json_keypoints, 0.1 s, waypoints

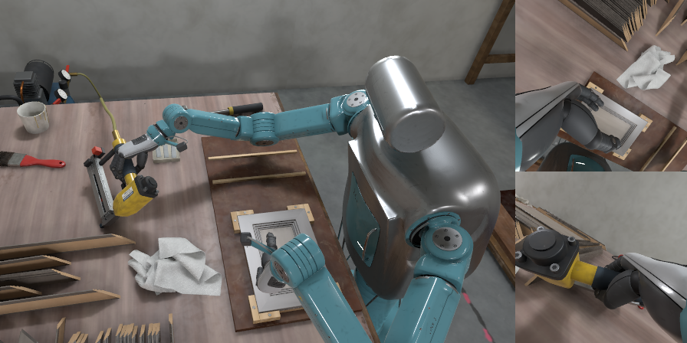R 776 -219 899, 31 34 -89, 92 15 37, 0, tips 14 46 120, 23 52 122, 5 55 122. L 466 158 1014, -14 -89 -44, -19 -41 89, 68, tips 15 -5 124, 21 -88 125, 4 -88 125. Base. Camera 645 662 1784, -19 -69 -70, -98 19 8
{"right": {"points": [739.2, -259.0, 1005.9, 767.0, -220.1, 895.4, 785.4, -217.2, 902.8], "thumb": [13.7, 46.0, 119.7], "index": [22.9, 52.2, 121.7], "middle": [4.7, 54.9, 121.6]}, "left": {"points": [482.1, 264.0, 1067.2, 457.5, 139.4, 1053.5, 473.9, 175.8, 975.1], "thumb": [15.2, -5.2, 124.4], "index": [21.1, -88.3, 125.2], "middle": [4.1, -88.0, 124.9]}, "base": [0.0, 0.0, 0.000]}

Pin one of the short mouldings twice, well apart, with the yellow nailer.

{"right": {"points": [733.2, -269.3, 1024.7, 761.7, -218.0, 919.5, 779.7, -215.1, 927.7], "thumb": [18.1, 63.5, 111.7], "index": [20.5, 40.5, 116.3], "middle": [4.7, 51.7, 120.8]}, "left": {"points": [481.3, 264.4, 1067.2, 456.5, 139.9, 1053.3, 472.9, 176.1, 975.3], "thumb": [14.3, -5.8, 124.4], "index": [21.0, -87.5, 125.2], "middle": [4.2, -87.3, 124.9]}, "base": [-0.1, 0.0, 0.000]}
